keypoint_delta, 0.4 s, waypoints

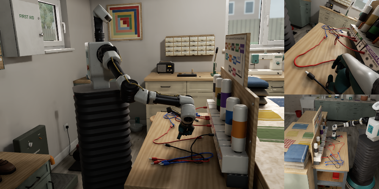R 192 540 1247, -27 96 12, 41 0 91, 11, tips 17 29 107, 18 66 108, 6 43 74, -10 40 66, -22 39 59. Base. Camera 593, -1 22 98, 100 4 0

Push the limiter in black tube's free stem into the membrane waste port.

R478517476476488528490488530t500500500i500500500m500500500r500500500l501500500 B500500500
